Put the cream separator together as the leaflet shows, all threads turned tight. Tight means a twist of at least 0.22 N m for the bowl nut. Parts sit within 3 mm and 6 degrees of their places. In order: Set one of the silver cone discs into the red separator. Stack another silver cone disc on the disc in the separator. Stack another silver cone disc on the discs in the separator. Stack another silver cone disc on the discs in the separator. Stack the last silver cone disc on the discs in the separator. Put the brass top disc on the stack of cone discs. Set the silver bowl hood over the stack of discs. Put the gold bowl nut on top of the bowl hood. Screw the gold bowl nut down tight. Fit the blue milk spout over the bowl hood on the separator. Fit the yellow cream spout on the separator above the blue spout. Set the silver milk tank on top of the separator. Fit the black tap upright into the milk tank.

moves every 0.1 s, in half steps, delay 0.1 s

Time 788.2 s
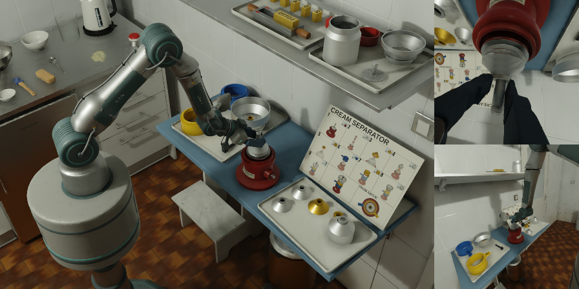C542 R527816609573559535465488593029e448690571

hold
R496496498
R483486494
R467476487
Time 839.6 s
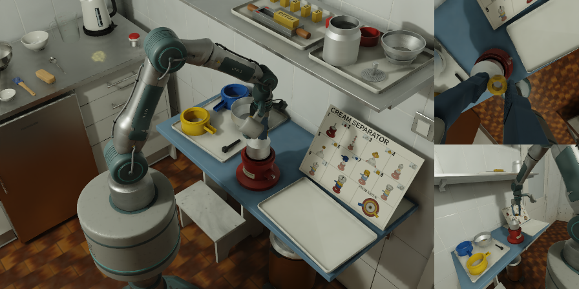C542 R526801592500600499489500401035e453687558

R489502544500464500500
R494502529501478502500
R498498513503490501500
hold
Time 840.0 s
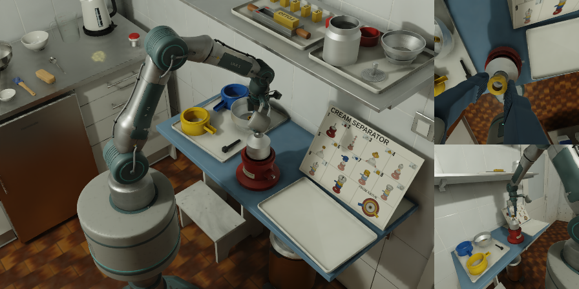C542 R525801601500600500513500401035e453688562

hold
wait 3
R499498498
hold
R498498497
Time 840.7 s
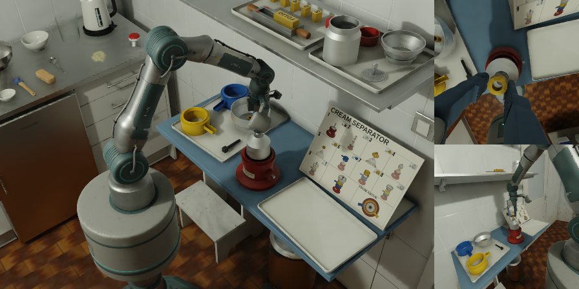C542 R525801600500600500513500401035e453688562

hold
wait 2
R499500498
R498504497499500498500
R498508497
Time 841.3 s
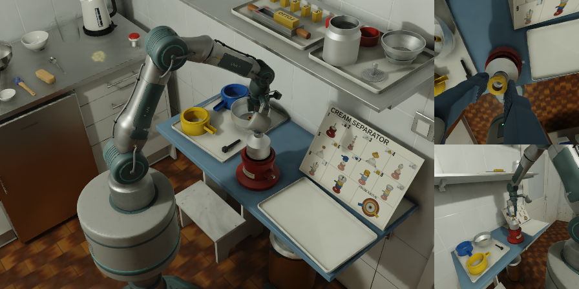C542 R525802600500600500513501401035e453688562

R496508498
R496508498
R496508498
R499508498
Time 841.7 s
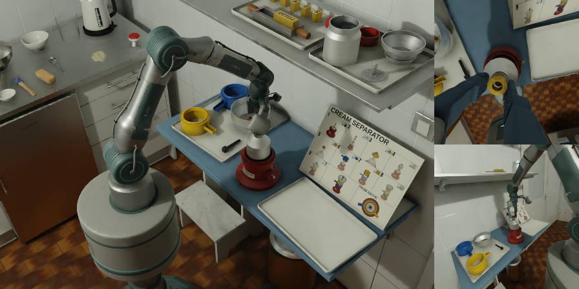C542 R525804600501600500513500401035e453689563

R499508498
R497506499
hold
hold
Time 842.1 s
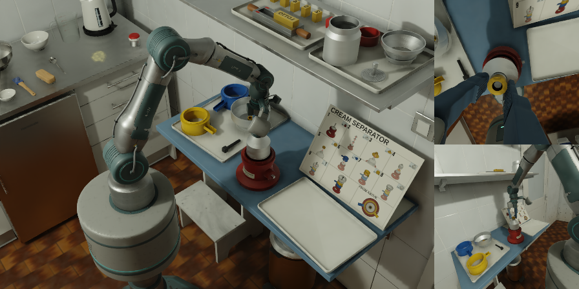C542 R525806599500600500514500401035e454689563

R496500500500530500500
R491500501500560500500
R488500503500586500500
R487500505501604502500
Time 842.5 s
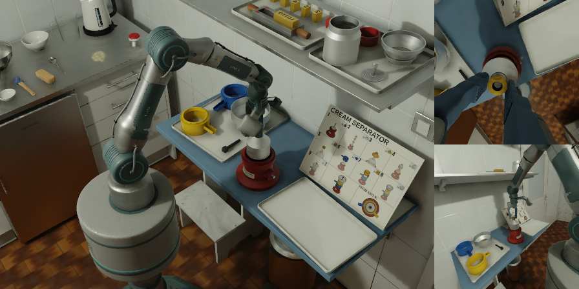C542 R523806600501600500483500401035e454689563

R486500508501612502500
R488500512501612502500
R491500512501612502500
R494500513501612502500
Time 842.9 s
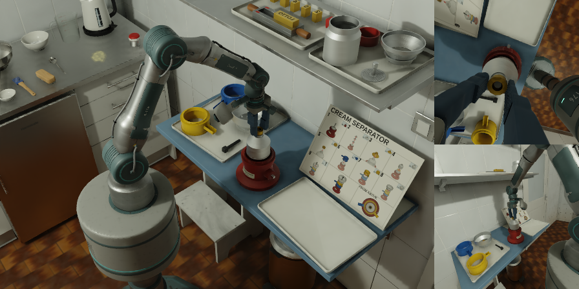C542 R521806602500600499416500446035e452688564

R496500514503614501500
R499500514503614501500
R503500512503612501500
R504500511503612501500
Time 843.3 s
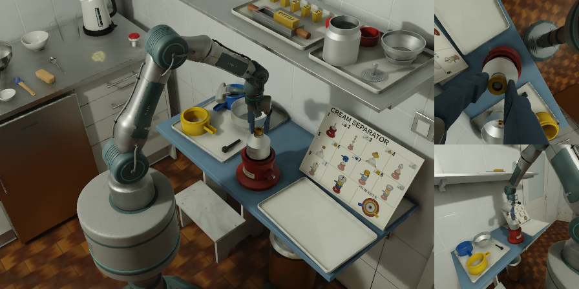C542 R520806605500600499404500529035e453689565

R508500509503612501500
R510500508503614501500
R512500505502614499500
R513500502502612499500
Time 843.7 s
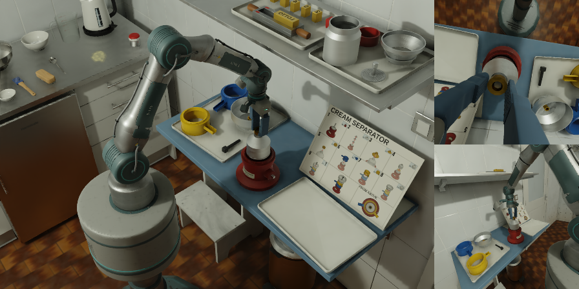C542 R523806608499600500459500591035e455690567

R512500497502612499500
R511500496502614499500
R509500492502614499500
R508500490502614499500
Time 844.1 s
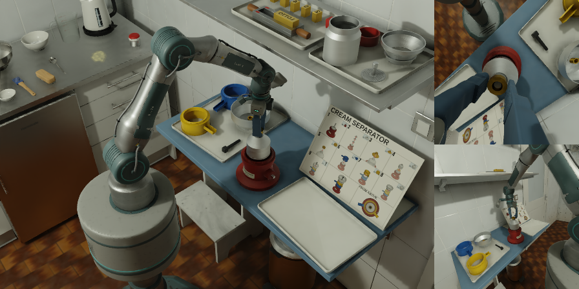C542 R527806608500600500541500591035e457691567

R506500487500614500500
R504500486500608500500
R501500490500580500500
R497500495500552500500
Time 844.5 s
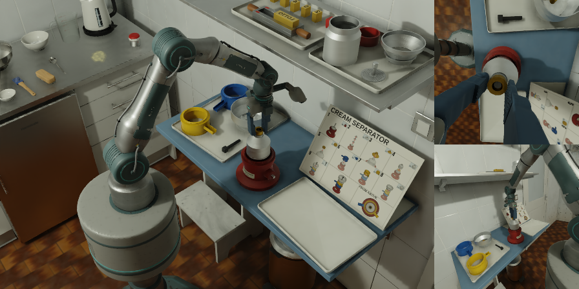C542 R529806605500600501594499533035e458692566

R497500495500542500500
R495500496500540500500
R495500496500538500500
R495500496500542500500
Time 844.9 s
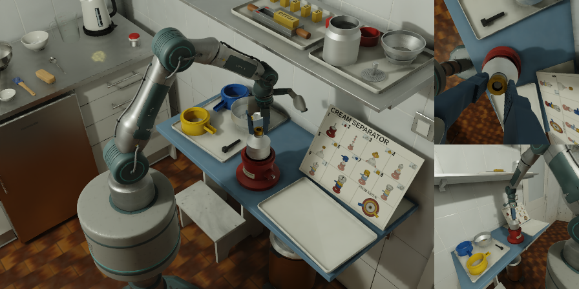C542 R529806604501600501600499502035e457691565

R493500492500570500500
R491500489501596502500
R489500490501596502500
R490500492499580503500
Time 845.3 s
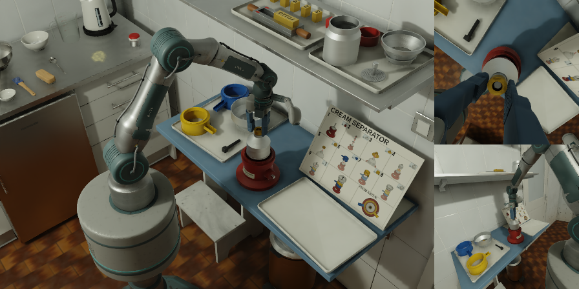C542 R528806601501600501585499448035e457691564

R494500497499548503500
hold
hold
hold
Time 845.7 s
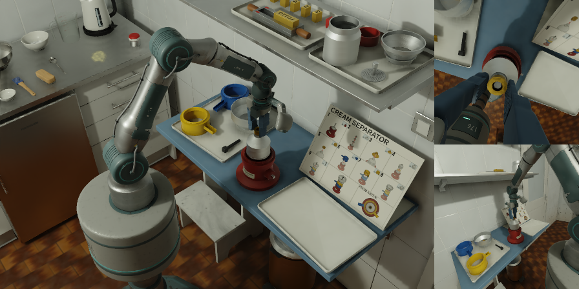C542 R527806600501600500567499426035e456690564

R498500501500502500510
R500500500500496500508
R504500502500472500500
R506500506500442500500
R506498510500416500500
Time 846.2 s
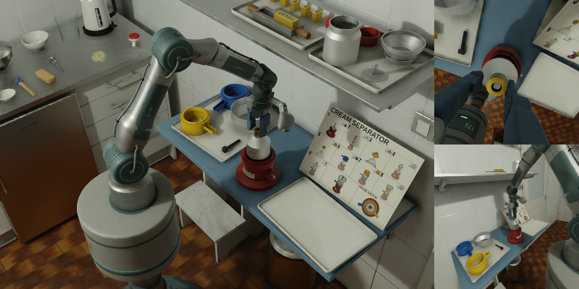C542 R528806601501600499573499432044e457691564

R506496515502398499500
R503496517502388499500
R497498518500386500500
R492498518500388500500
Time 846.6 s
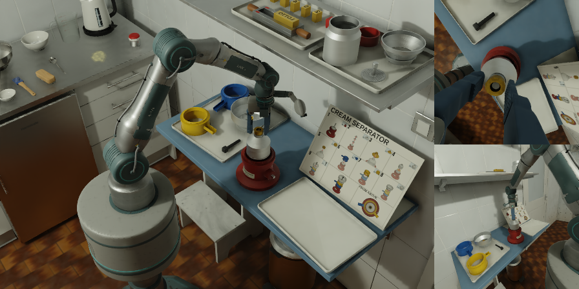C542 R530806604500600500600500499043e458692566

R490496518502388499500
R485496514502388499500
R481498511502388499500
R479498508500388500500
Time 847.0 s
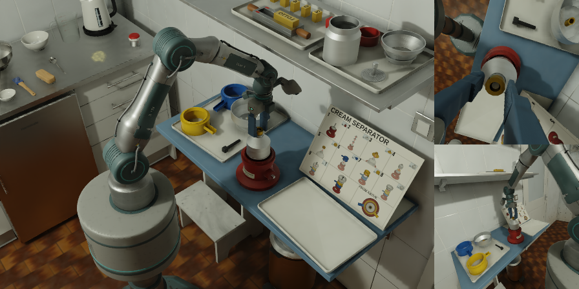C542 R528806608500600500566500575043e458692567

R479496503500388500500
R478496499500388500500
R478498494502388499500
R481498491500388500500
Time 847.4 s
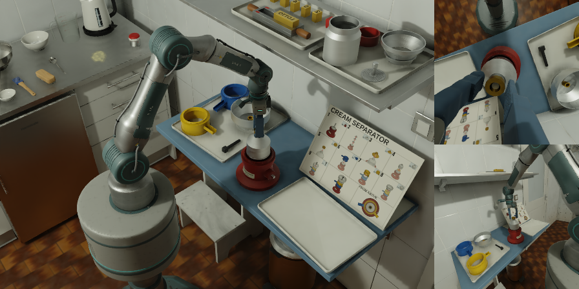C542 R523806609500600500486500599043e455691567

R483498487500388500500
R486496485500386500500
R489496481498386501500
R492498479498388501500
